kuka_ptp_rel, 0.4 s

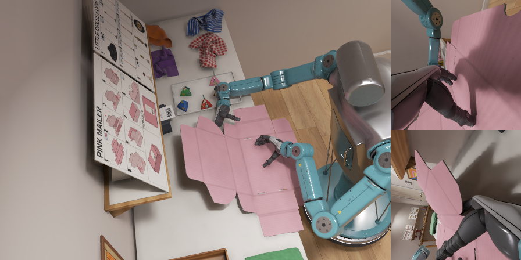R joints 52 32 -21 69 117 -77 42, 590 -166 862, -35 92 20, 75 40 -52, 96, tips 15 -12 123, 21 98 126, 4 106 125. L joints 66 23 -75 126 19 -66 -11, 475 -51 798, 69 -5 -72, 2 100 -5, 93, tips 16 7 124, 24 -103 125, 4 -99 125. Torso joints 157. Base. Camera 733 795 2213, 0 -59 -80, -98 16 -12

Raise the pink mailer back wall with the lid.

R: PTP_REL {A1 -0.26, A2 -0.11, A3 0.11, A4 0.18, A5 0.24, A6 -0.39, A7 -0.55}
R: GRIP(95.6)
L: PTP_REL {A1 -0.39, A2 -0.07, A3 -0.27, A4 -1.04, A5 -0.03, A6 0.26, A7 -0.08}
L: GRIP(77.8)
L: SET_thumb({thumb_x 0.8, thumb_y -1.4, thumb_z 1.2})
L: SET_index({index_x -2.4, index_y 3.7, index_z 1.1})
